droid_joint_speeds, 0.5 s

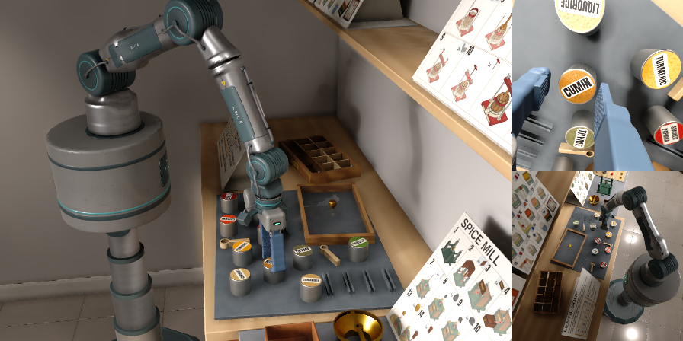R joints 45 59 94 0 27 -57, 441 -404 65, 0 1 -100, -21 98 1, 62. Torso joints 410. Base. Camera 327 -1530 847, 7 90 -43, 99 -10 -4

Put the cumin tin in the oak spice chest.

[0.01, 0.05, -0.04, 0.00, 0.01, 0.01, 0.78, 0.000, 0.000, 0.000, 0.000]
